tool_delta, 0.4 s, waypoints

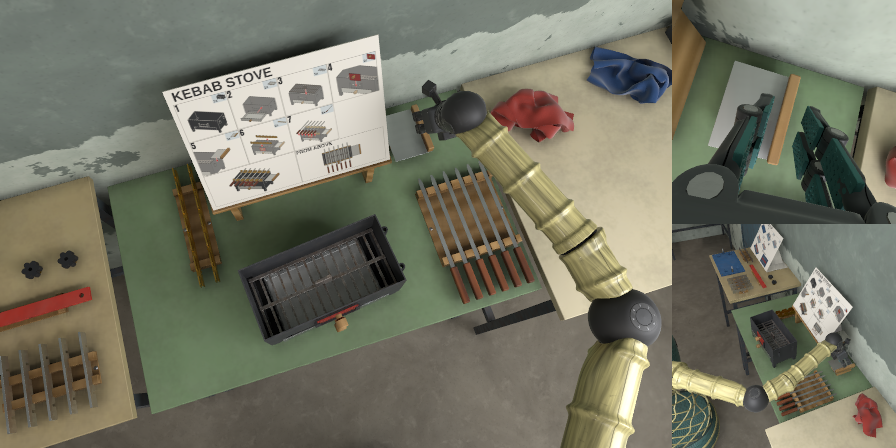R 223 1101 595, -13 90 42, 95 0 30, 33. Base. Camera 1221, 0 96 29, 100 0 0

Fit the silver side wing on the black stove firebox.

R500500504500501500499 B500500500
